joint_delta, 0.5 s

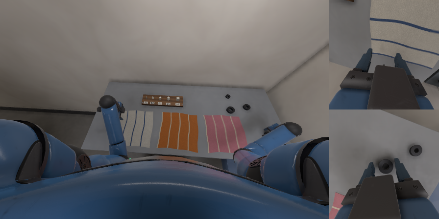R joints 60 24 75 0 -74 -1, 377 -729 831, 21 -36 -91, -86 -51 0, 59. L joints 18 0 121 0 -109 -108, 439 328 893, 20 6 -98, -98 1 -20, 66. Torso joints 677. Base. Camera 97 3 1586, 49 3 -87, 6 -100 0

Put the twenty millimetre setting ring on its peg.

R501500480500521499501 L501501499500500499500 B500500500
